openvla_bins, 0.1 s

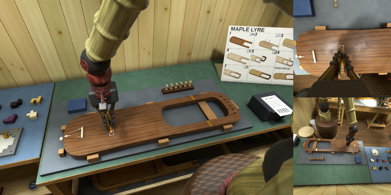R -144 97 681, 0 73 68, 97 -17 19, 6. Camera 622, 0 -73 -68

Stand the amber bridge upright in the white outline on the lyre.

128 129 129 129 128 128 0
